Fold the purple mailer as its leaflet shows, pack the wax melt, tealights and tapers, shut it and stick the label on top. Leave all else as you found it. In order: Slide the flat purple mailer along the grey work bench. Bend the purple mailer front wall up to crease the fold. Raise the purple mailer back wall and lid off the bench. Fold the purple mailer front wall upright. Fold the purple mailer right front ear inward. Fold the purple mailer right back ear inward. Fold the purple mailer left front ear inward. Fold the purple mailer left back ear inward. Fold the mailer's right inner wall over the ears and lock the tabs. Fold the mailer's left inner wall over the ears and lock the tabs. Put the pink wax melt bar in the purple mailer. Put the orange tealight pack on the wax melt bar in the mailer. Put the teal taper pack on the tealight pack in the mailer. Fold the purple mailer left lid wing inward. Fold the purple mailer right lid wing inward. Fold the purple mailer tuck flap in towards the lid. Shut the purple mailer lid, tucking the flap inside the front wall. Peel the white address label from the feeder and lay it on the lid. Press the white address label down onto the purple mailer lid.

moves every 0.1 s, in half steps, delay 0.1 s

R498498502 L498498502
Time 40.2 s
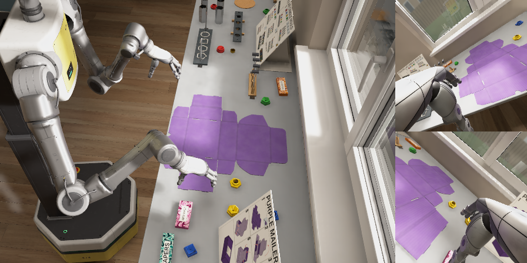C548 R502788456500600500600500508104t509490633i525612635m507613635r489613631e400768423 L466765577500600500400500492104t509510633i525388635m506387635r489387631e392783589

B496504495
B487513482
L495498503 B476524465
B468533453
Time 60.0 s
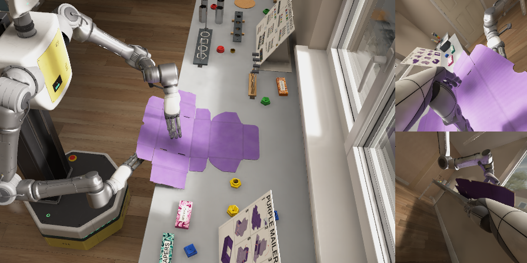C548 R432842497535579550545439565038t530605601i528652609m504666610r481657605e321803454 L477800533517599499497502600104t509510633i525387634m506387636r489387631e431780629

R488494393498498502500e506474445 L492556503
R487476399498498502500e502472447 L498538502
R488452411498498502500 L498530502
R493426440498498502500 L496522502
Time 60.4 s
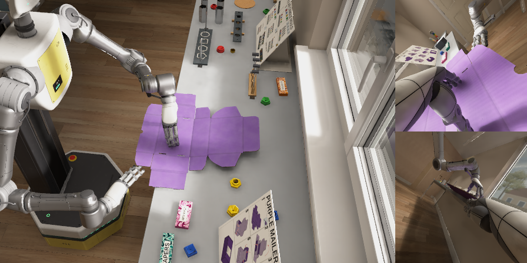C548 R430837473533580550544440567038t530605601i528652609m504666610r481657605e320796441 L476812533518598499497502600104t509510633i525387634m506387636r489387631e424786629

R501404470496498502500 L498514502
R519396486494500503500 L498512502i500501501m501500500
R541400487492502505500
R567416483489502509500 Lm501500500
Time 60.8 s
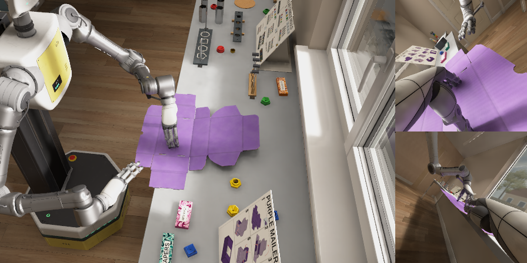C548 R433817468531583547546444569038t530605601i528652609m504666610r481657605e323789430 L475813533518598497497503600104t509511633i525388635m506388635r489387631e423787629

R584430477483502512500
R594442474481504514500 Lm502499500
R596448473481506514500
R598450473479504514500
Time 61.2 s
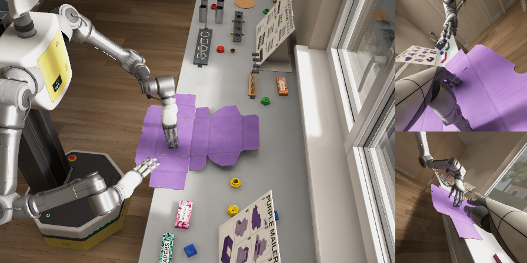C548 R452805462523591535553458574038t530605601i528652609m504666610r481657605e344781419 L476813533518598497497503600104t509511633i525388635m506388635r489387631e423787629

R597450471479504512500 Lt500498501i499500500
R600450473479504512500
R600458477479506512500
R603478489479506512500
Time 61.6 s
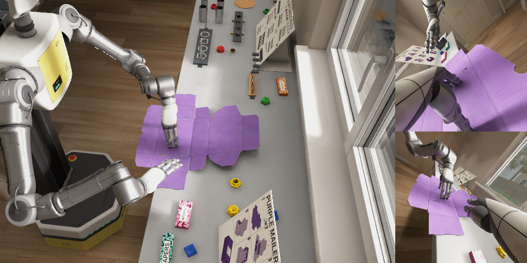C548 R472796455514597521558475577038t530605601i528652609m504666610r481657605e369771414 L476813533518598497497503600104t509510633i525388635m506388635r489387631e423787629

R605504503481504512500 Lm502498501
R598532517483504510500
R592552528485504508500
R586564535487502507500
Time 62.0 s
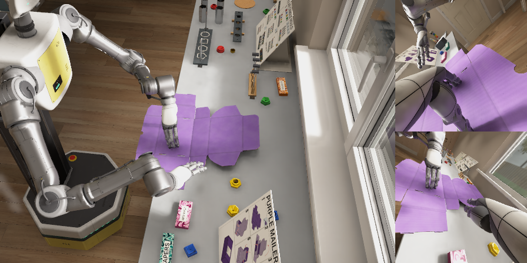C548 R493801457505599509562490577038t530605601i528652609m504666610r481657605e391767422 L476813533518598497497503600104t509511633i525388635m507387635r489387631e423787630

R580562535489502505500
R551542525492502503500 Li500500499
Lt500498501
Lm501498500
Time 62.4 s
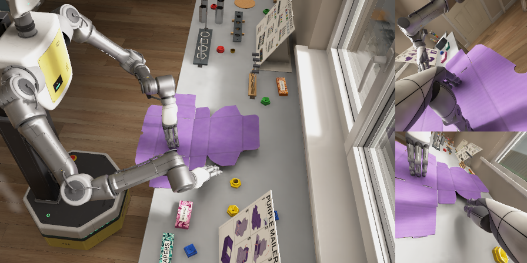C548 R504810461501600503564497577038t530605601i528652609m504666610r481657605e403767430 L476813533518598497496504600104t509511633i525388634m507387635r489387631e423787629

hold
Li500500501
Li500501501
R498500504
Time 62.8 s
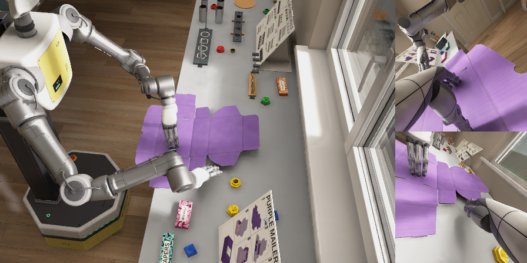C548 R504810461502600503563496577038t530605601i528652609m504666610r481657605e403767430 L476813533518598497496503600104t509510633i525387635m507387635r489387631e423787629

R498500504
hold
R500500502 Li500502500
hold
Lt500497501i500503501
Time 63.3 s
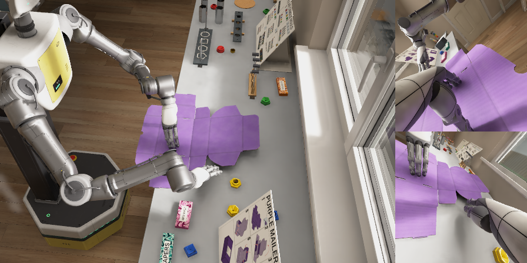C548 R504810461502600503563496577038t530605601i528652609m504666610r481657605e403768431 L476813533518598497496503600104t509510633i525387634m507387635r489387631e423787629

R504508504 Li500507502
R515526510498498500500 Li500509503
R526540515
R530542519 Li500509502
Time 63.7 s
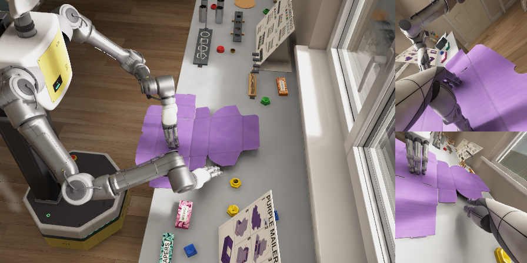C548 R506814463502600503563496578038t530605601i528652609m504666610r481657605e406768434 L476813533518598497496503600104t509510633i524389635m507387635r489387631e423787629

R527534529
R524518540500498498500 Li500509502
R521512544505498493500 L498510502i500511503m500499500
R517518540517498486500 L500510500502498502500i500512503
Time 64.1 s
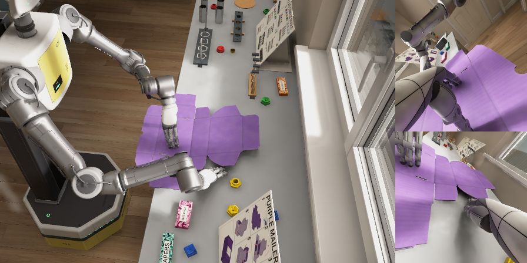C548 R512820469502600503562496578038t530605601i528652609m504666610r481657605e411769441 L476813532518598497497504600104t509511633i524389635m507386635r489387631e423787629

R509520527524496481500 L502510498
R502514516526494479500 Lt501495501i500511502m499501500
R502506514528496477500
R502504520528496479500
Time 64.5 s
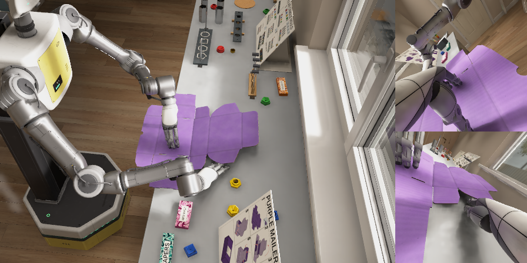C548 R514823474513598518559478578038t530605601i528652609m504665610r481657605e409774443 L476813532518598496496505600104t509511633i525393636m507386635r489387631e423787629

R503502530528494479500 Li499510502
R504498538528494479500 Lt501494502
R504482540524488483500
R508460535517478490500m501501500 Lt501493502i499509502
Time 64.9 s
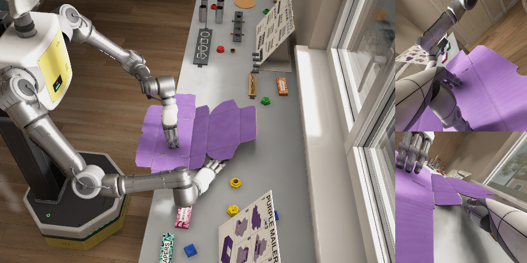C548 R516823482528587540549451572038t530605601i528652609m504665610r481657605e407779448 L476813532518598496496505600104t509511633i525393636m506387635r489387631e423787629

R505448530511470493500 L498512504506498497500
R499446524510468495500 L496512504503498492500t501493502i501509502
R488446521506466499500i501505493m500501499 L492514505502500484500
R478446521500466502500i501505493m500501498 L492514505502500478500t501494501i502508501
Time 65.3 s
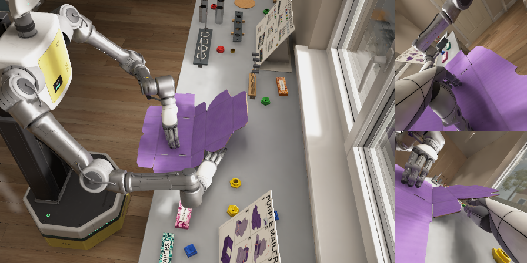C548 R516814488523582553531442576038t530605601i528651610m505666610r481657605e417771451 L476813532522598497495505600102t509509633i523394637m506387635r489387631e421789629

R470448517494466503500i502505492 L492514505501500474500i503507501
R463448514488466503500i502505492 L492514505501500472500
R453454515483472508500i502505492m500502498 L492516505501500472500i503509502
R439464515481484514500i502504492m500501498 L492516503501500470500t501496501
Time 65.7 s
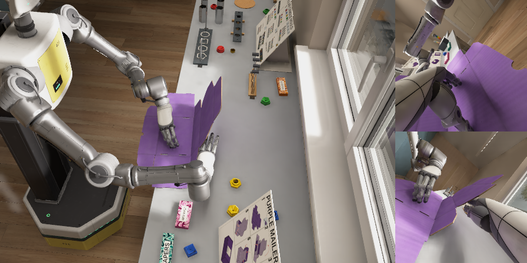C548 R511804491510584553515446583038t530605601i528653608m505664612r481657605e420766450 L476813532538592496496506600102t509509633i523393636m506387635r489387631e416792631

R432474518484492520500m500502497 L492516503500500468500t500497500i503510502
R435484517487496526500 L494516503501500470500i503509502
R439490517487496532500i500500501m499500500 L494516505501500470500
R441494513490494533500i499499503m500499501 L497516506501500470500
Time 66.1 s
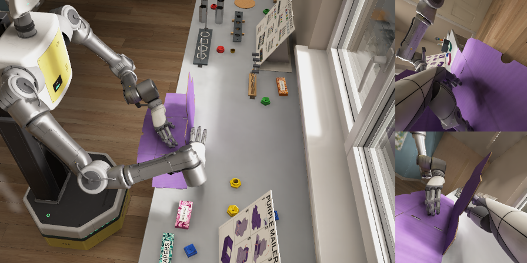C548 R496799494492590542515460590042t530604602i530657600m505667609r481657605e413768443 L475813532560580494498509600101t509508633i524394637m506387635r489387631e405799632

R441498509490494533500i499499502 L496516504501500470500
R442502502489494531500t500501499i500499502 L496516504501498472500i503508502
R444506502489492531500t500501499 L498516504501498470500
R446512502490492533500e501492494 L498516504501498470500i503507501
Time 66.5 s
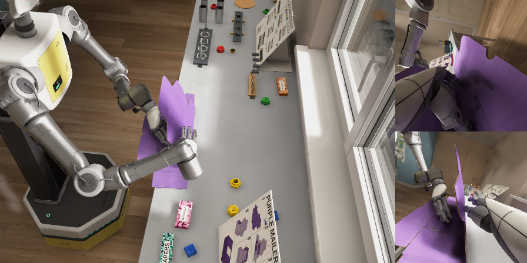C548 R483799494469589534520471594039t531605601i529656603m505665610r481657605e411768440 L474813532576565493500511599100t509507633i524395637m506387635r489387631e395804632

R448518502490492533500t500499501i500499501 L498516504501498470500i503506501
R450522500491490531500t500499501 L500516504501498472500i503504501e440524480
R462520500495492525500t500499501 L500514504502498480500e454518483
R482510502497496512500t500498501 L502512504503498490500e477508488
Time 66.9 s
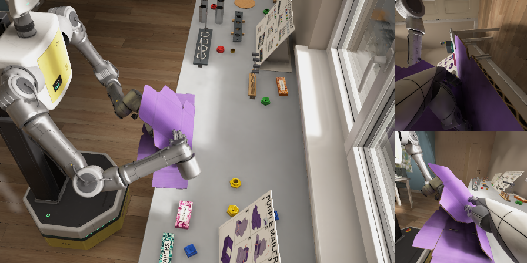C548 R471803494448582525519482597038t531606599i529655605m505665610r481657605e411768440 L474814532588547492502512599099t509506633i524395637m506387635r489387631e383808630

Rt499498502 Lt500499501i504503501e493502495
Li504502500
Rt499497504 Li504500500
R498500500498500500500 Lt500499500i504499499
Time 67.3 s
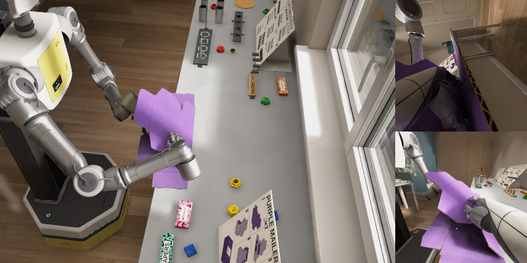C548 R470803494445580525519483597038t531606599i529655605m505665610r481657605e411768440 L474814532589545492502512599099t509506634i524396637m506387635r489387631e382808629

Rt499498503 L503508506502500502500i505496499
Li505495499
Li505494498
Li505494498
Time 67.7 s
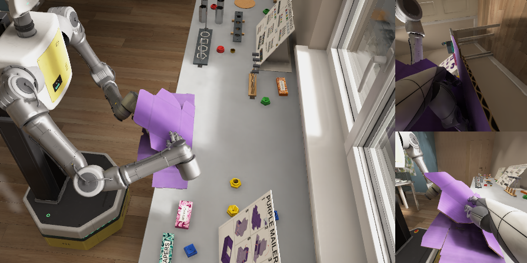C548 R470803494445580524519484597038t531606599i529655605m505665610r481657605e411768440 L474814532589545492503512599099t509505633i525393637m506387635r489387631e382808629

Rt499497504 Li505494498
Lt500501500i505494498
Rt499496505
hold
Rt499496505 Li504498500
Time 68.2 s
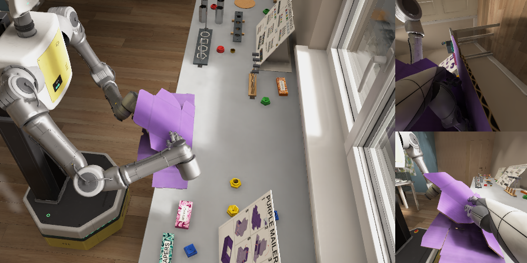C548 R470803494445580524519484597038t531606600i529655605m505665610r481657605e411768440 L474814532589545493502512599100t510505634i525390635m506387635r489387631e382808629

Rt499495505 Li504500500
Rt499495505
hold
Rt499496505 L502508502i503501500
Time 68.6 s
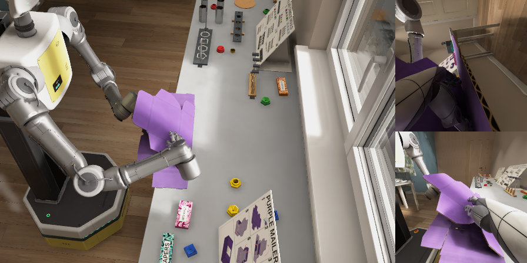C548 R470803494445580524519484597040t530604602i529655605m505665610r481657605e411768440 L474814532589545493502512599101t509505634i525390635m506387635r489387631e382808629

Rt499497504 Li503503501
hold
R498500502 Li503504501
Rt499497503 Li503505501
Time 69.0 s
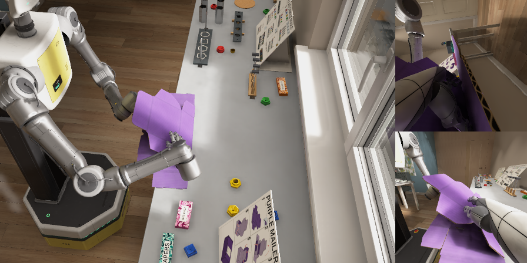C548 R470803494445580524519484597041t530603603i529655605m505665610r481657605e411768440 L474814532589545492503512599101t509506633i525391635m506387635r489387631e382808629

Rt499498502 Li503506502
Li502508502
Rt500499501 Li502507502
Rt500498502 Li503506501
Li503505501
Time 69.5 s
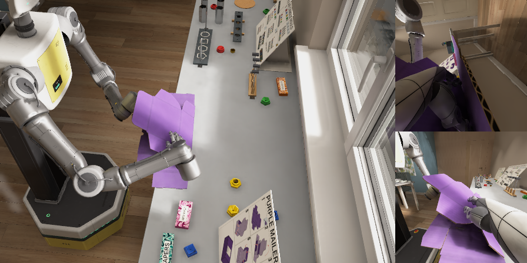C548 R470803494445580524519484597041t530603602i529655605m505665610r481657605e411768440 L474814532589545492503512599101t509507633i524392636m506387635r489387631e382808629

Rt500499502
Li503506502
Rt500499501 Li503507502
Rt499498502 Lt500499500i503506501
Rt500499501
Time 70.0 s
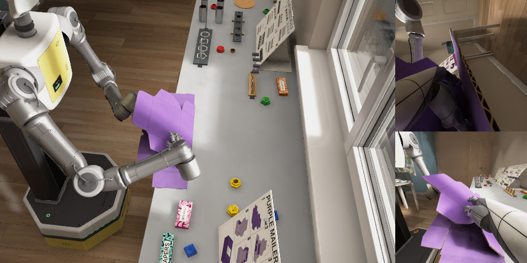C548 R470803494445580524519484597040t530604602i529655605m505665610r481657605e411768440 L474814532589545492503512599101t509507633i524393636m506387635r489387631e382808629

R508494501501502494500t500499501 L502508504503498508500i503505501
R527482503506504481500 L505506506504498518500i503506501
R542476501507506471500 L507504505505498526500i503507502
R551478502508508467500 L507504505504500532500
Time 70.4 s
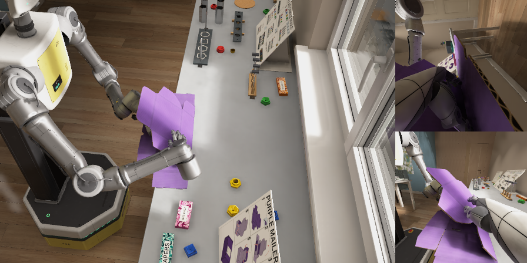C548 R474801494452583528520479596040t530604602i529655605m505665610r481657605e411768440 L474814532586551493502511599101t509507633i524392636m506387635r489387631e385807630

R553484502510508467500 L507504505504500534500
R555490502510508467500 L506506503506498534500
R556494500510506467500t500500499 L505506506505500532500i503506501
R556498496510506467500 L505508506505500532500i503505501
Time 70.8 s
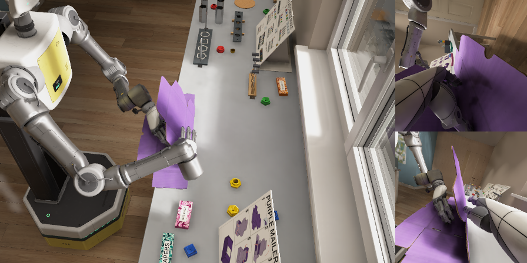C548 R488798494478590537518466592040t530604602i529655605m505665610r481657605e413768441 L475813532571571493499510600101t509507633i524393636m506387635r489387631e400801632

R556502494510506467500 L505508506506500534500i503505501
R555506490512504466500t500501499 L504508504504500534500
R555512488513504470500t500501500 L504508504505500532500
R559514487513502476500 L503510506505500530500i504505501
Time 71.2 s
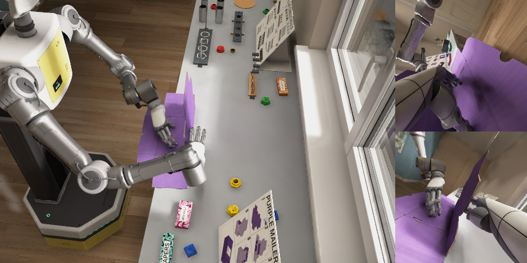C548 R501800493499589546512454588039t530605601i529655605m505665610r481657605e416768445 L475813532554584495498508600101t509507633i524393636m506387635r489387631e410795632

R555520488512508485500 L503510506505500530500
R545528491513516491500 L502510504503500528500
R531536491511522495500 L502510504503500526500i504506501
R523536491512524497500 L500512504505500524500i504507502e523486489
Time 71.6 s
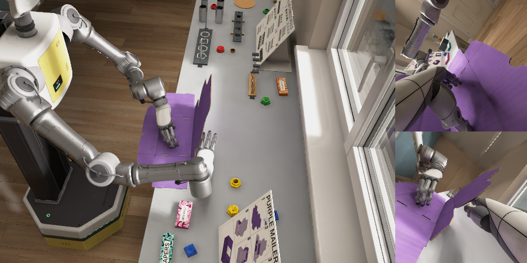C548 R512806490511583554516445582039t531605601i529655605m505665610r481657605e420766451 L476813532537593496496506600101t509507633i524393636m506387635r489387631e417791631

R519534492508524497500 L500512504505500524500i504508502
R517530492502524500500 L500512504504500522500
R513524468498520500500 L498512504504500518500i504507501
R508514431498516498500 Li504507501
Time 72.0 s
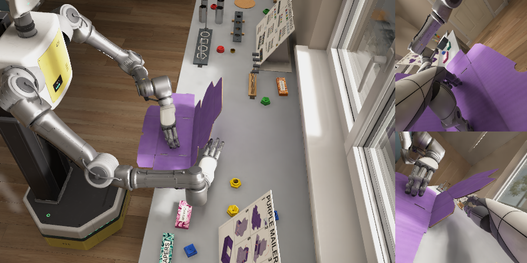C548 R516812487520582554529442576039t531605601i529655605m505665610r481657605e418770452 L476813532524597497495504600101t509507633i524393636m506387635r489387631e421788629

R497506402500514498500
R482498395502516500500
R459496406500518500500e439522438 Li504508502
R430496429500516498500e400550431 Li504509502
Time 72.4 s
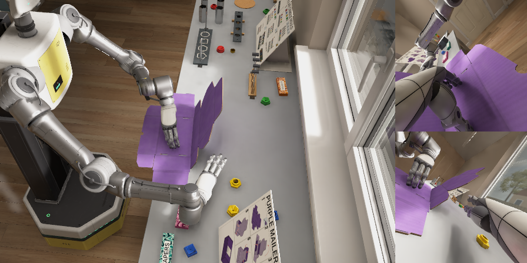C548 R514813466527581552537442572039t531605601i529655605m505665610r481657605e412769442 L476813532523597497495504600101t509507633i525393636m506387635r489387631e422788629

R405502460500510498500 L499504506503502506500
R392504492502506500500 L505488510504502516500i503510502
R387508512 L517482522504502522500t500501500
R385510517 L531484541504500522500t499503500i500501501
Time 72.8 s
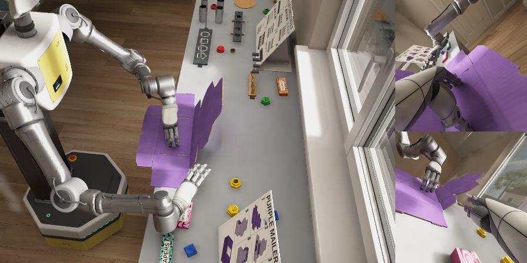C548 R493814461530581550541442570039t531605601i529655605m505665610r481657605e385782431 L477811533514599498496503600096t509506633i528402638m506387635r489387631e425785630

R385508517502500500500 L536492554504500520500i498489498
R385508517502502500500e385524480 L539496560504500520500t500502500i497487497
R385510517 L529506547504500516500
R387510516 L515522525i499496499
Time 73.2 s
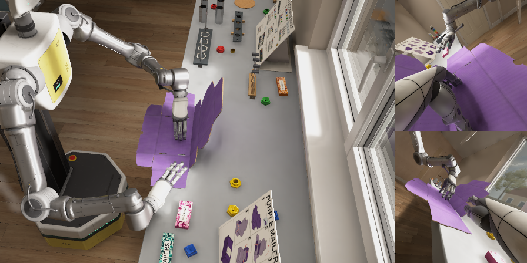C548 R470816464531581550542441569039t531605601i529655605m505665610r481657605e360788427 L484811544501600501496499600104t509510633i525390636m506387635r489387631e430778634

R387510514500500500500 L503526506
R387510514 L498516502
R387512516502502502500 Li500499500
R391516516
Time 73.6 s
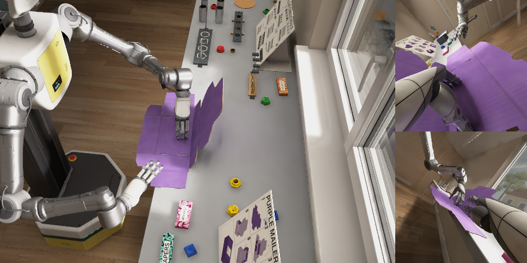C548 R446818466532581549543441569039t531605601i529655605m505665610r481657605e336789427 L485813545501600499496501600104t509510633i525388635m507387634r489387631e429779634

R405534512 Lm500501501
R431566510
R459592509 Lm500501502
R483604510 Lm500502502
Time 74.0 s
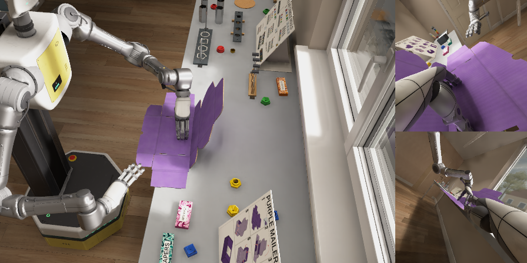C548 R431830468532581550543441568039t531605601i529655605m505665610r481657605e322791433 L485813545501600499495501600104t509510633i525389635m507386634r489387631e429779634

R495592529500500500500
R497566563 Lm499502502
R492536591500500500500 L496512502
R490512608e486520538
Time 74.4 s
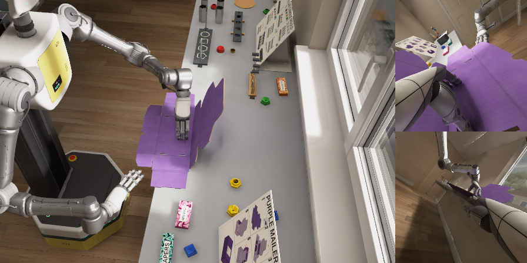C548 R430845480532580551543440568039t531605601i529655605m505665610r481657605e323797442 L485813545501600498496502600104t509510633i525389635m507387635r489387631e429779634

R490500612502500498500
R492496612
R492496612
R492496612502500498500
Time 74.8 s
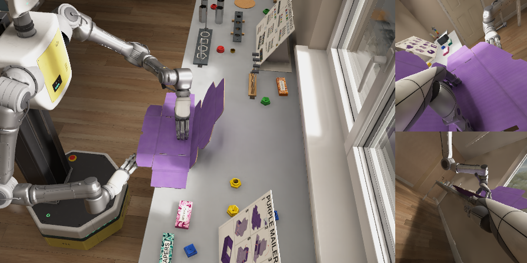C548 R428846500533580551543439567039t531605601i529655605m505665610r481657605e320800449 L485813545501600498496502600104t509510633i525389635m507386635r489387631e429779634

R494496587 Lm499503502
R497496545 Lt500501500
R499498510502500500500
Lm499504502
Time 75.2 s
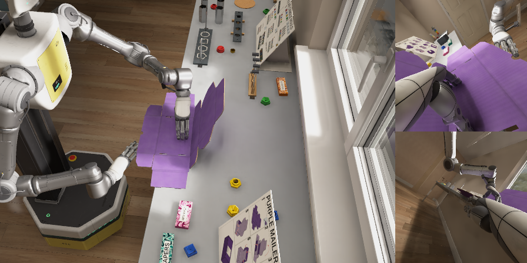C548 R427845515533579552542438567039t531605601i529655605m505665610r481657605e319804457 L485813545501600498496502600104t509511633i525389635m506386635r489387631e429779634

hold
R503490510
R509472529498496500500
R511454529494492503500 Lt500499500m499504501
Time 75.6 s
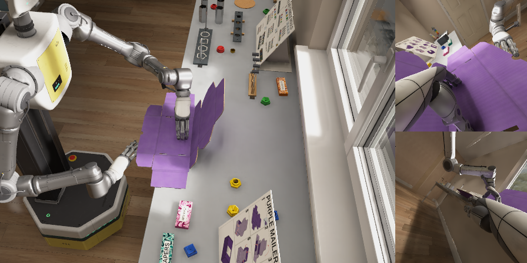C548 R428843517532579552542438567039t531605601i529655605m505665610r481657605e320804457 L485813545501600498496502600104t509511633i525389635m506387636r489387631e429779634

R507442505489488507500
R506436485485484510500e538492462
R514432478481482508500
R522432477479484510500 Lm500505502
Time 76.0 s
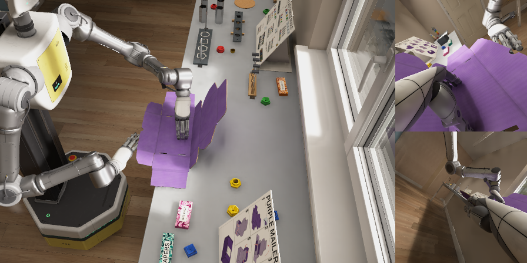C548 R429832516524585548538447575039t531605601i529655605m505665610r482655607e325803453 L485812545501600498496502600104t509511632i525389635m506387635r489387631e429779634

R530436481477488511500 Li500498499
R538438484475494513500r498502498
R543440487471502513500r498502497 Li500497499
R545444491468506516500e601494489 Lt500498501
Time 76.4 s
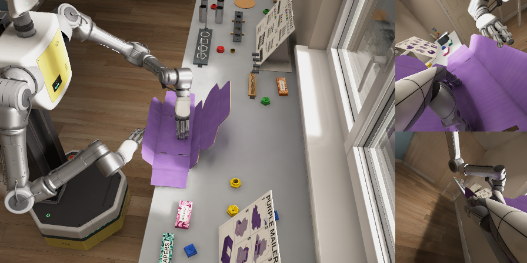C548 R436819511513594531537467587039t531605601i529655605m505665610r485654608e344800442 L485812545501600498495502600104t509511632i525390636m506387635r489387631e429779634

R548454495466508516500r495503496 Li500496498
R550466497466510516500r494505495
R550478499468510516500r494505494 Lt500498500i500499500
R540486500475510513500r493506493
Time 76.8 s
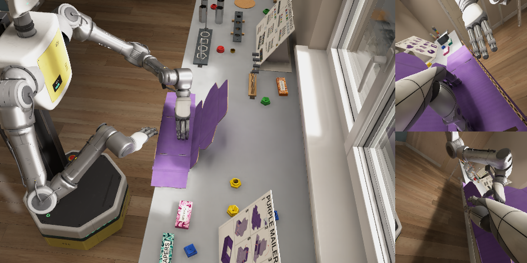C548 R444812509504600509543490590039t531605601i529655605m505665610r486654608e361799442 L485813545501600498495502600104t509510633i524390636m506387635r489387631e429779634

R522494500487506507500r492505494 Lm501506502
Rr492504495
Rr491501498
Rr491501497
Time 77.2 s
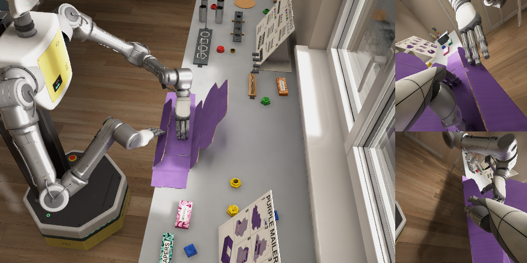C548 R447811509500600500545500589039t531605601i529655604m505665610r483659602e372796443 L485813545501600498495502600104t509509633i525387635m505387635r489387631e429779634

Rr491499500 Lt500501500m502506502
Rr492499500
Rr494498502
Rr495498503 Lm502507502
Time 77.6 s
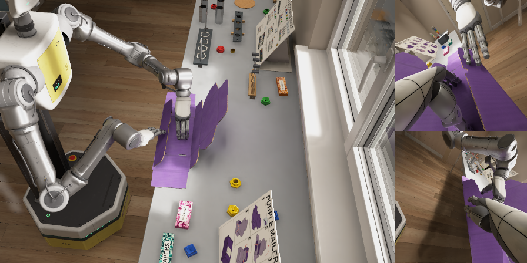C548 R448811509501600500545499589039t531605601i529655604m505665610r479660601e372796443 L485813545501600498495502600104t509510633i525387635m506386635r489387631e429779634

Rr496497503
Rr496498503
Rr497497503
Rr497496504
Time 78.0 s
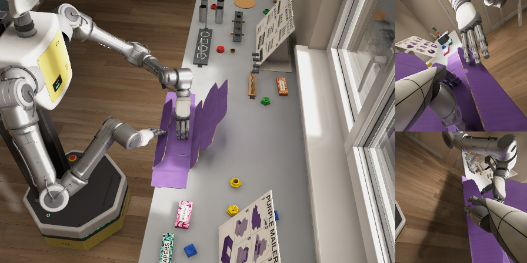C548 R448811509501600500545499589039t531605601i529655604m505665610r479659602e372796443 L485813545501600498495502600104t509510633i525387635m506387635r489387631e429779634

Rr497496504 Lm502507502
Rr498496505
Lm502508502
Rr498495505
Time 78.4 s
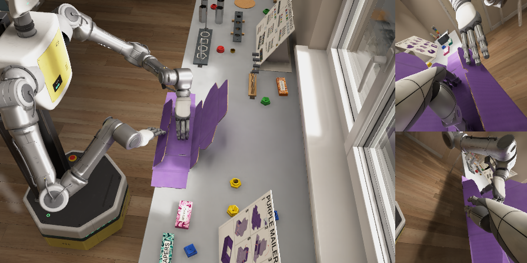C548 R448811509501600501545499589039t531605601i529655604m505665610r479658603e372796443 L485813545501600498495502600104t509510633i525387635m506387635r489387631e429779634

Rr499496505 Lm503508502
Rr499496505
Rr499496505
Rr499497503
